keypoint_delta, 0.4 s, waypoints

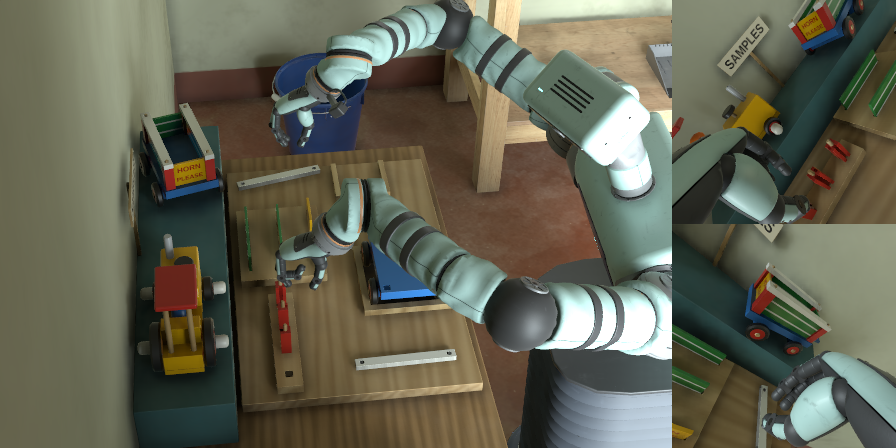R -79 1180 1551, 0 100 0, -97 0 23, 14, tips 13 26 104, 18 53 105, 3 53 105. L -58 1196 1216, 1 100 1, 99 -1 -13, 15, tips 13 -20 104, 13 -59 105, 6 -36 62. Base. Camera 1339, 0 66 75, 100 0 0

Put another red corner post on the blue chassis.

R500500500504500499495500501t500500500i500500500m500500500 L477547463495501506503501490t500500500i500500501m500500499 B500500500
